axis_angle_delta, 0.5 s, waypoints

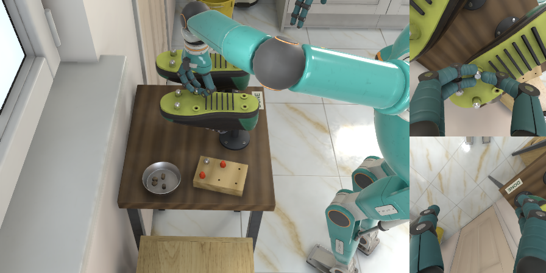R 420 -16 260, 0 0 -100, 0 100 0, 126, tips 0 -75 146, 12 74 147, -12 74 147. L 513 380 165, 0 1 -100, -100 8 0, 5, tips 0 13 130, 12 -8 131, -12 -9 131. Base. Camera -38 994 971, 41 -48 -77, -76 -65 1

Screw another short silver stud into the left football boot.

left rotation: 0.00 0.00 1.00 3.8; gripper: 1.5; thumb: 0.0 0.3 0.0; index: 0.0 -0.7 0.0; middle: 0.0 -0.6 0.0
base: 0.0 0.0 0.0
